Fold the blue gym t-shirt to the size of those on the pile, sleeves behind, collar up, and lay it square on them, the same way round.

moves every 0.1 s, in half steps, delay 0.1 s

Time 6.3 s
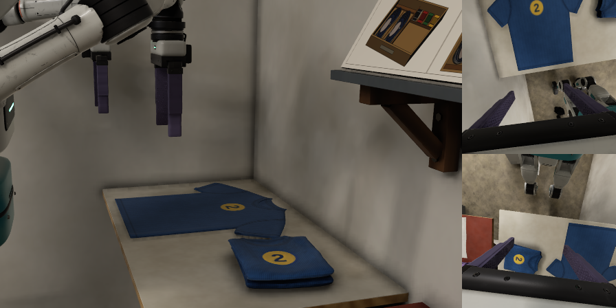C512 R470548527500600500472500596128e459492453 L418550613500600500528500404128e344493623

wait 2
L500500503500498500500
L497502510499492498500
L495504514499488498500
L493506518499484498500e486506501
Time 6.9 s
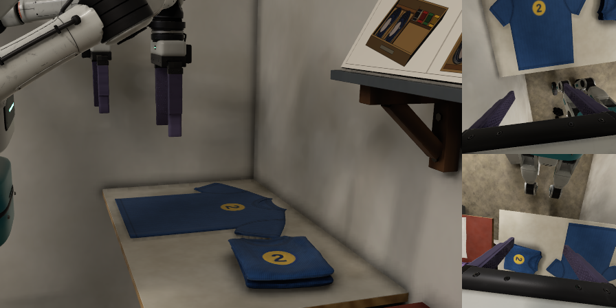C512 R470548527500600500472500596128e459492453 L418551614501600500532499405128e343494623

L492508523498480497500e482508499
L490510527496478495500e478516501
L488514531496474495500e478520504
L488518534498470497500e479522505
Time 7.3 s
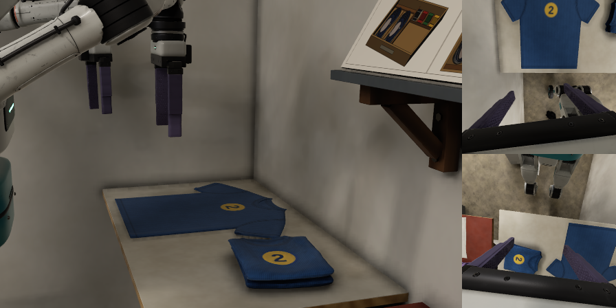C512 R470548527500600500472500596128e459492453 L416553620504600498546496411128e340497623

L486522532495468496500e479526505
L486526532493466498500e479530505
L488532534493464498500e481530504
L491536531492462499500e482534506
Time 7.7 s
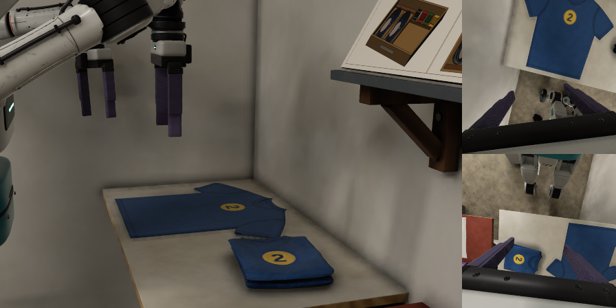C512 R470548527500600500472500596128e459492453 L413558627508600494567491426128e334503625

L492540526492462499500e486540508
L493544525490462500500e487544509
L498546521490464500500e492542509
L502550516490466503500e500542510
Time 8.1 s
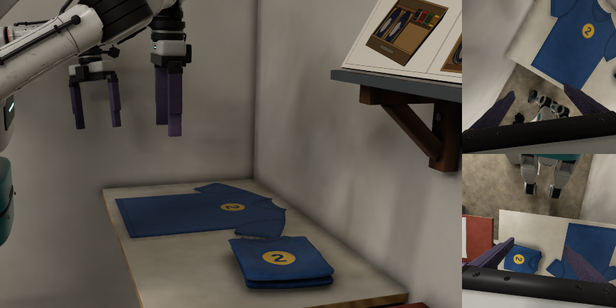C512 R470548527500600500472500596128e459492453 L411567633511599489585485450128e331511626

L505552511490466503500e505546511
L510552507491468504500e508544511
L515552504492470506500e517540513
L518550501495472506500e518536511
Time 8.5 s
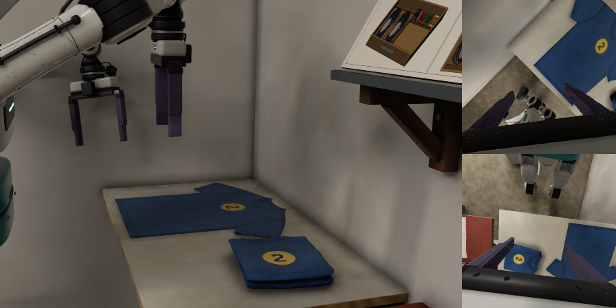C512 R470548527500600500472500596128e459492453 L413579635512598484595484474128e332521628

L520548500495474506500e521530512
L522544499496476508500e523524511
L522540499499476508500e527518510
L522536499502478509500e526516508
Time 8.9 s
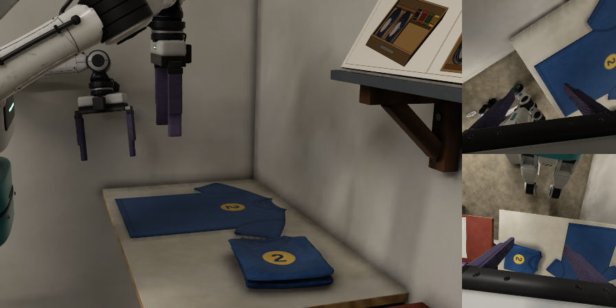C512 R470548527500600500472500596128e459492453 L418589635510598483599489495128e337528631

L523530501503480508500
L522526503505482506500
L519524506506482508500e525506507
L518518507508484507500e525504507
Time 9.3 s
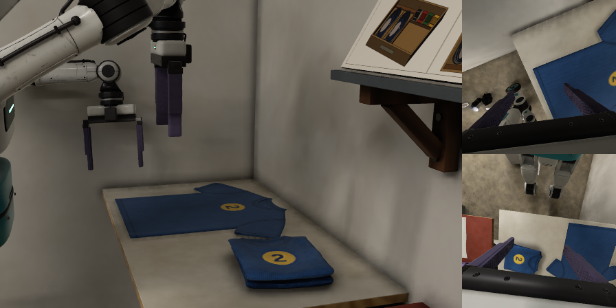C512 R470548527500600500472500596128e459492453 L422596635506599486599495510128e343531633

Re500498500 L516514508509486506500e522490503
L513510511509486506500e520488503
Re498498501 L513508515511484505500e522484503
L512508516511486505500e518488501
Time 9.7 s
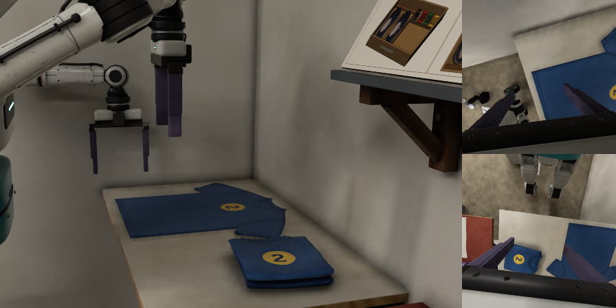C512 R470548527500600500472500596128e459491453 L426598637503600492598499520128e348531633

Re498500501 L507504512508490504500e514492502
L503502510505492504500e512494499
L504500509506494501500e507494500
L503500508504496502500
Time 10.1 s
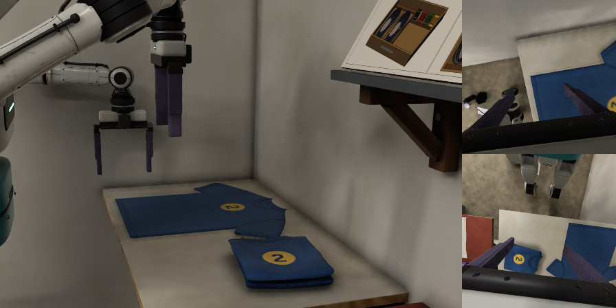C512 R470548527500600500472500596128e459491453 L427599640500600498596500528128e352528634

L502500503503498500500
hold
hold
hold
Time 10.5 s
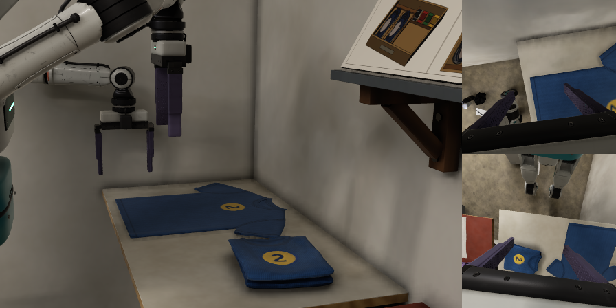C512 R470548527500600500472500596128e459491453 L428599641500600500596500530128e353528634

L502500499 B500500501
R500500503 L506500498 B500500503
R499500506500498500500 L508500497 B500500506
R496500508 L509500496500502500500 B500500510
R497500510500498500500 L512500496500504500500 B500500513
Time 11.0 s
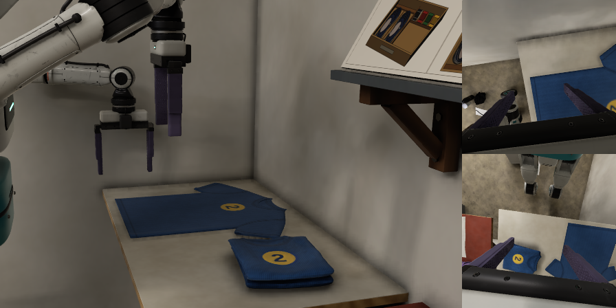C512 R469548528500600500471500596128e459491455 L427599641500600500595500530128e352528634

R497500510500498500500 L517500493500504500500 B500500515
R496500508500498500500 L523500491500504500500 B500500517
R496500508500498500500 L529500489500506500500 B500500519
R498500507500498500500 L534500485500506500500 B500500520
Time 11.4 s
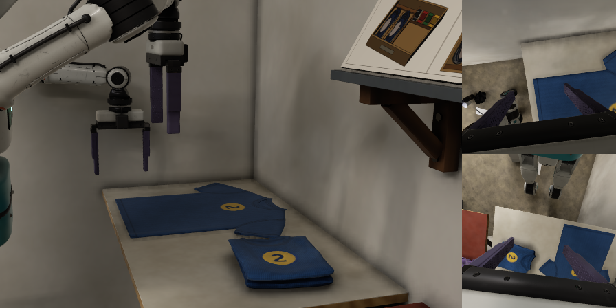C512 R467548535500600500465500594128e461491461 L424599642500600500595500532128e350527634

R499500506500498500500 L535500484500506500500 B500500521
L538500484500508500500 B500500522
R498500504 L541500482500508500500e537488500 B500500522
L543500481500508500500e539484499 B500500522
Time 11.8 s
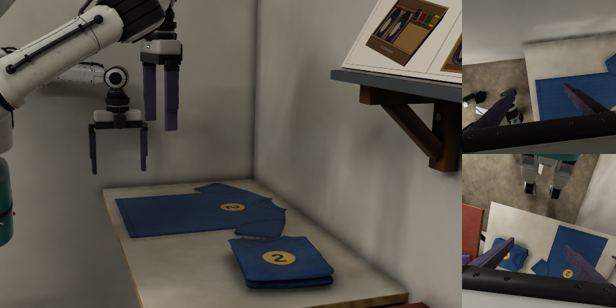C512 R464548543500600500458500591128e462492469 L423599643500600500594500533128e349525633

L543500484500508500500 B500500521
R500500497 L543500484500508500500 B500500520
L541500482499510498500 B500500519
R502500496 L538500484500508497500 B500500517
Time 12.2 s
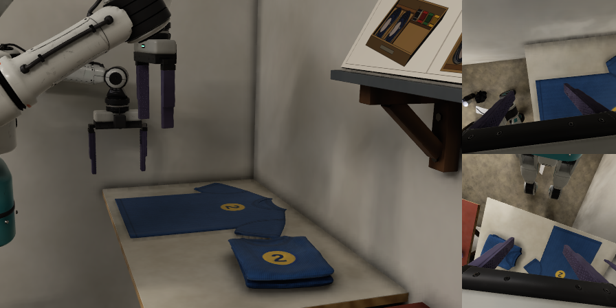C512 R460548549500600500452500588128e464492475 L422600643499600500594501533128e349523632

R504500495 L537500486502506499500 B500500514
R505500494500502500500 L534498485500506500500 B500500512
R505500494 L529498486500506500500 B500500509
R504500492500502500500 L523500491500506500500 B500500506
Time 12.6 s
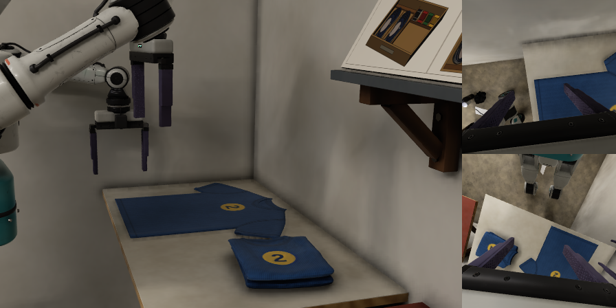C512 R458548553500600500448500586128e465492479 L424599642500600500595500532128e350522631

R506500491500504500500 L520500493
R506500491 L515500494500502500500
R504500492500502500500 L511500495500502500500
L506502498
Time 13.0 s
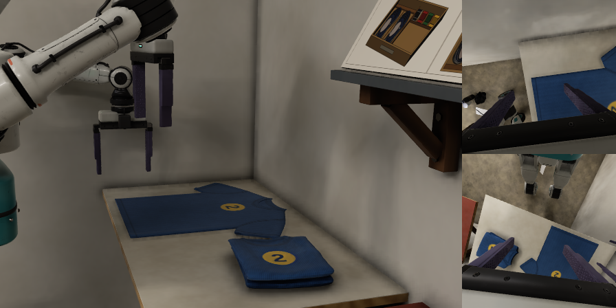C512 R459548552500600500449500586128e466492478 L427599641500600500595500531128e353522630

hold
L500500500
hold
R502500499 L502498499
hold
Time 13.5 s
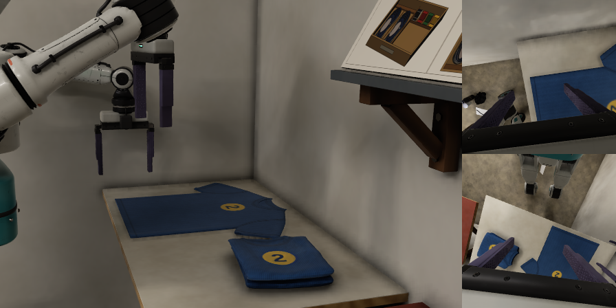C512 R459548551500600500450500586128e466492477 L428599641500600500595500530128e354522630

hold
R500502500500502500497
R500506503500506500500
R496512505500512500500
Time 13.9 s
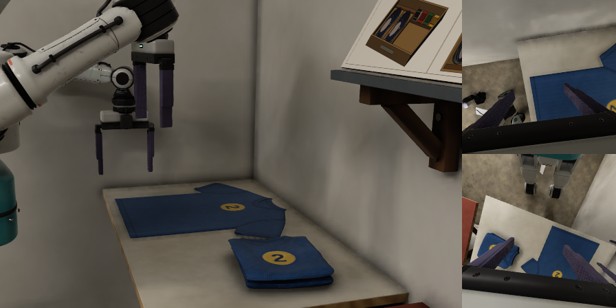C512 R459549551500600500451500587128e466492477 L428599641500600500595500530128e354522630

R496516508500516500500
R496518508500518500491
R498520507500520500500
R496522508500522500495
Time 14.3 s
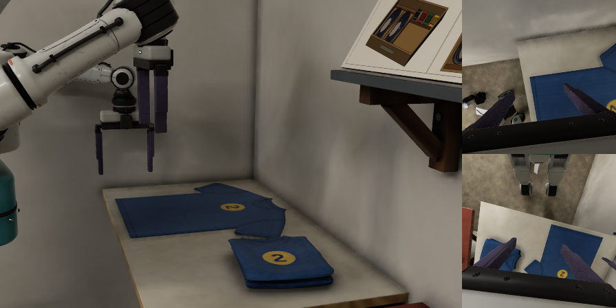C512 R458552553500600500462500593117e466492479 L428599641500600500595500530128e354522630

R495524511500524500500
R494526512500526500495
R494528512500528500500
R494528512500528500494
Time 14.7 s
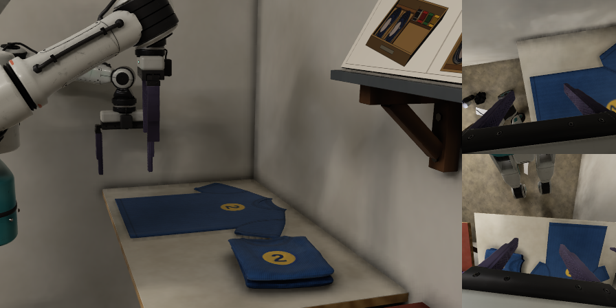C512 R457558555500600500481500598107e466494481 L428599641500600500595500530128e354522630

R494530512502530499500
R494532512502532499493
R494532512500532500500
R495532514500534500493e493502515
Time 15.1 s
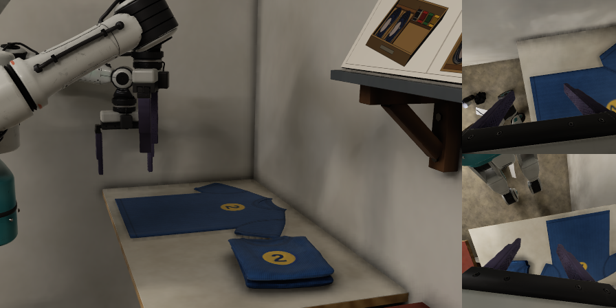C512 R456565558500600500504500600094e466495483 L428599641500600500595500530128e354522630

R492534516501534502500e493502515
R492534513500534500493
R493536515500536500500
R493536515502536499494
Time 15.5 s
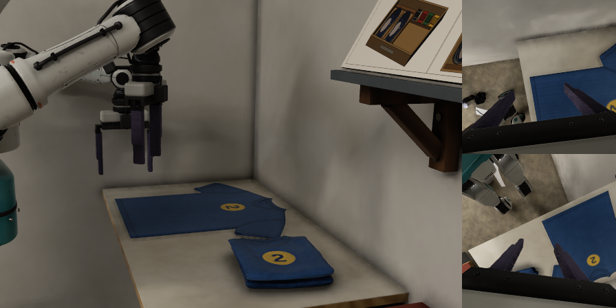C512 R454572561500600499531501595080e464496487 L428599641500600500595500530128e354522630

R493534515502536499500
R492534513500534500493
R493534515500534500500
R493534515500534500494
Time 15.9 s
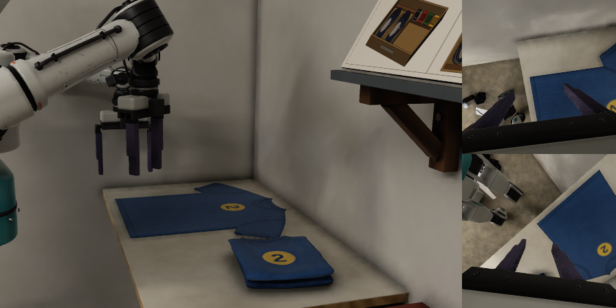C512 R453580564500600499556500583067e463499491 L428599641500600500595500530128e354522630

R493532515502532499500
R494532512502532499494
R494530512501532502500
R495530511501530502495
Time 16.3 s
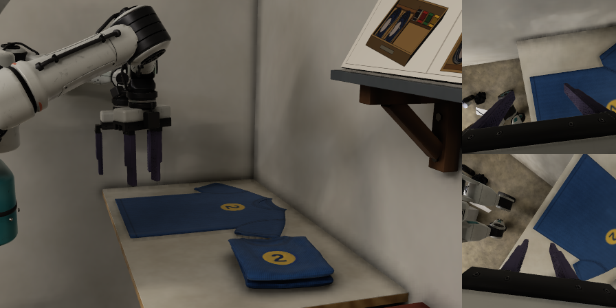C512 R451587567500600500575500566055e461502495 L428599641500600500595500530128e354522630

R494528512500528500500
R494526512500526500496
R495524511502524499500
R496522508502522499496
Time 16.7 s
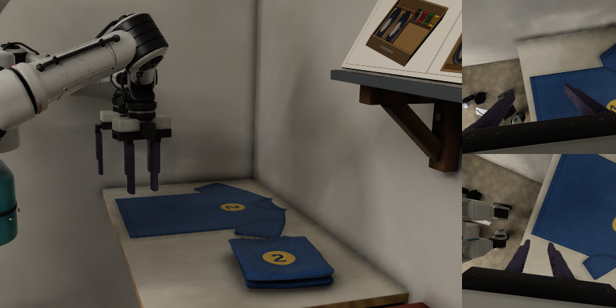C512 R450594570500600500587500549046e460505498 L428599641500600500595500530128e354522630

R496520508500520500500
R496518508500518500500e489504513
R496516508500516500500
R499514506500514500500
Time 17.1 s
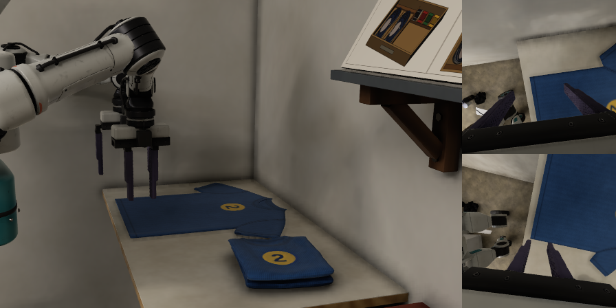C512 R449598571500600500594500535042e458506501 L428599641500600500595500530128e354522630

R500508503500508500500
R498502501500504500497
hold
hold
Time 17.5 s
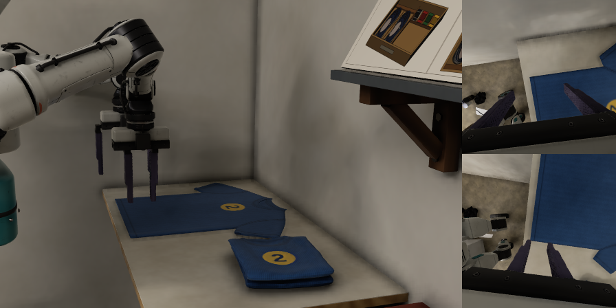C512 R449599572500600500596500529042e457507502 L428599641500600500595500530128e354522630

hold
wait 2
R500506500 L500506500500500500489
R500514500 L501512502500500500471
R500518500 L500518503
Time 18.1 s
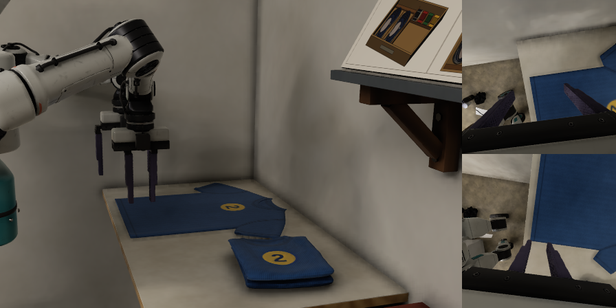C512 R449600572500600500596500529039e457507502 L428600641500600500595500530128e354522630

R501520502 L500522503500500500460
R501524502 L500526503500500500460
R500528500502498499503 L501528502500500500460
R500530500 L501528502500500500477
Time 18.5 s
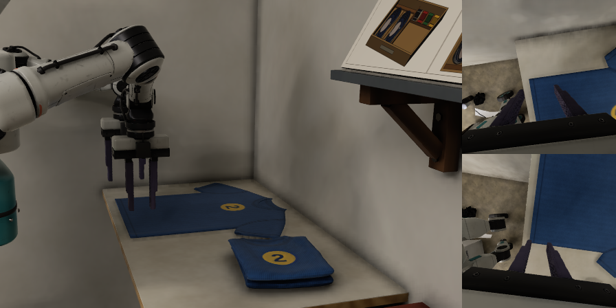C512 R449605572500600500596500529039e458510503 L428605641500600500595500530069e355524630

R500530500 L500530500500500500484
R501530502 L500530500
R500530500e508530501 L501530502
R500528500e509528498 L501528502
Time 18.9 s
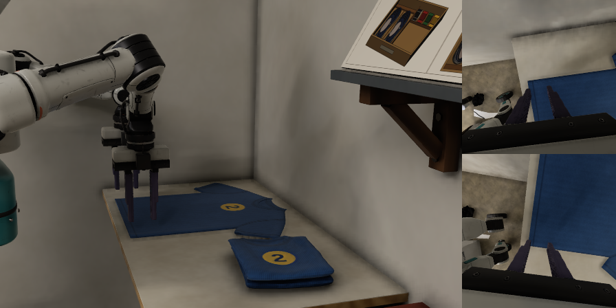C512 R449612572500600500595500530042e458514504 L428612641500600500595500530042e356527630

R500526500e504522502 L500526500
R500520500e501514502 L497522500
R500516500e500510503 L500516500
R500510500 L500508500
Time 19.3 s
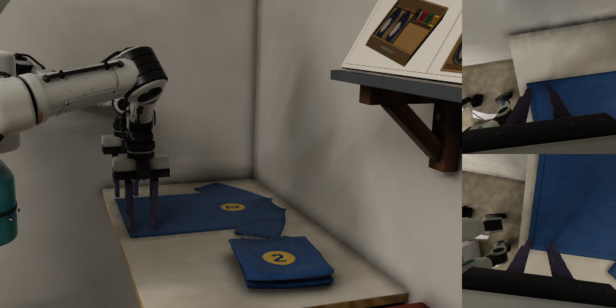C512 R449617572500600500595500530042e459519504 L428617642499600500595501530042e357529630

hold
L500500500
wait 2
R500502500 L500504500
R500504500 L500506500
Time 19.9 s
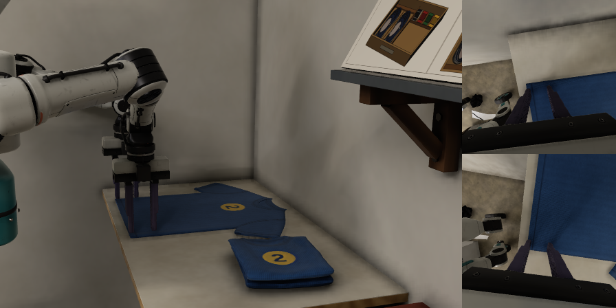C512 R449618572500600500595500530042e459520504 L428618642500600500595500530042e357529630

R500506500 L500508500
R500506500 L500508500
R500506500 L500506500
R500506500 L500506500
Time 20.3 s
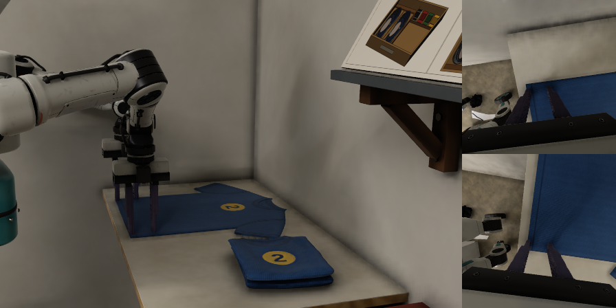C512 R449619572500600500595500530042e459520505 L428620642500600500595500530042e357530630

R500508500 L500508500
R500508500500500500497 L500508500
R500508500500500500509
R500508500500500500505 L500508500500502500496
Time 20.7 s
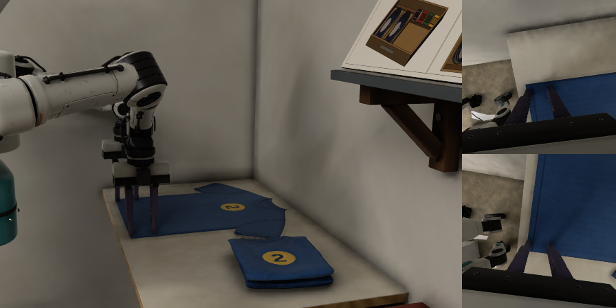C512 R449620572500600500595500530042e459521505 L428620642500600500595500530042e357530630

hold
L500506500
hold
L500508500500500500497
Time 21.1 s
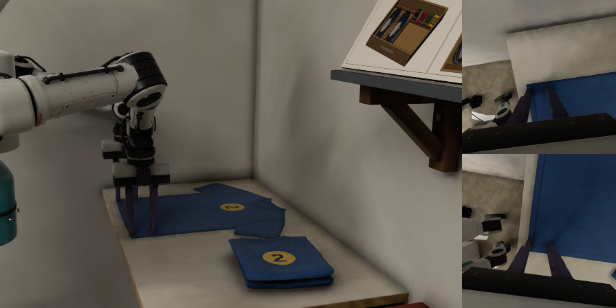C512 R449620572500600501595500530038e459521505 L428620642500600500596500529038e358530630

hold
R500508500500500500495 L500506500500500500497
hold
R500506500500500500495 L498508501500500500496
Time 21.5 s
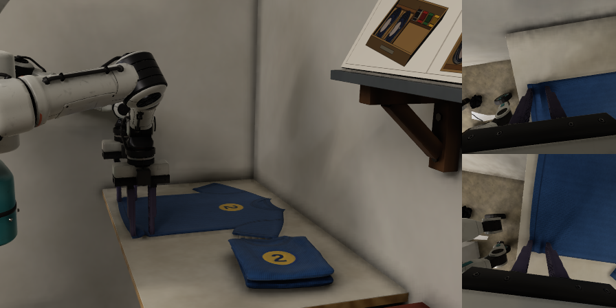C512 R449620572500600501595500530033e459521505 L428620642500600500596500530033e358530630

hold
R502508499499500498496 L498508501500500500495
hold
R502508499500500500497
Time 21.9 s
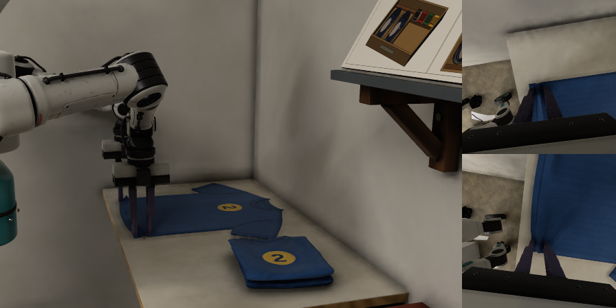C512 R449620572500600501595500530025e459521505 L428620642500600500596500530025e357530630

hold
R502506499500500500497 L500508500500500500495
hold
R502508499499500498495 L498508501500500500495
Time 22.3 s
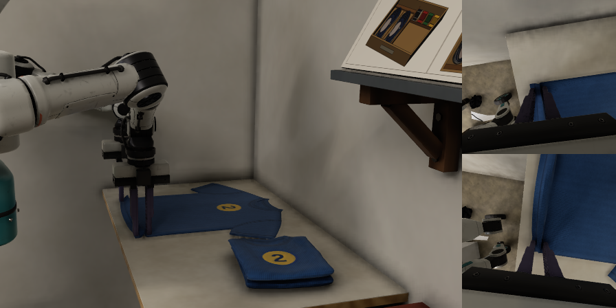C512 R449620572500600501595500530020e459521504 L428620642500600500596500530020e357530630

hold
R502508499497500500492 L498508501500500500492
R502508499498500501492 L500508500500500500492
R500508500500500500500
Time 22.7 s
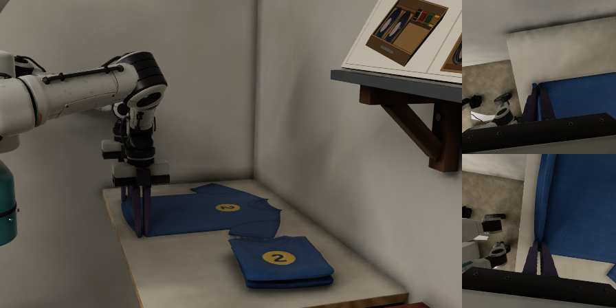C512 R449620572500600501595500530006e459521505 L428620642500600500596500530006e357530630

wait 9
L498510501
hold
L498508501
hold
hold
hold
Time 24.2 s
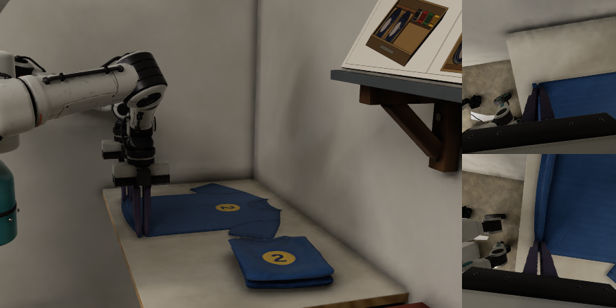C512 R449620572500600501595500530006e459521505 L428620642500600500596500530006e357530630

hold
L498510501
hold
hold
L498508501
hold
hold
L498510501
hold
hold
L498508501
hold
hold
L498510501
hold
hold
L498508501
hold
hold
L498510501
hold
hold
L498508501
hold
L498510501
hold
hold
L498508501
hold
L498510501
hold
hold
L498508501
hold
L498510501
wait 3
R500504500 L498506501
R502498499 L498500501
R503494500 L500496500
R501488502 L500490500
R500484500 L500484500500500500495
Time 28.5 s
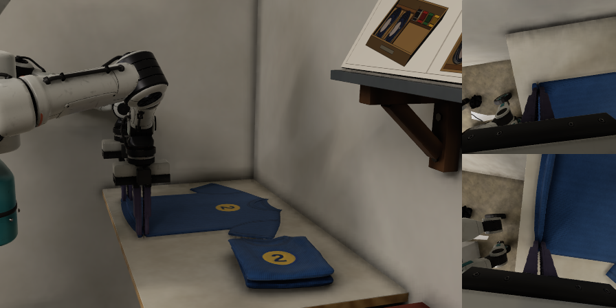C512 R449620572500600500595500530006e459521504 L428620642500600500596500530006e357530630

R502482499 L501480502
R503478500 L501478502
R503474500497500500500 L501476502
R502470499 L500472500
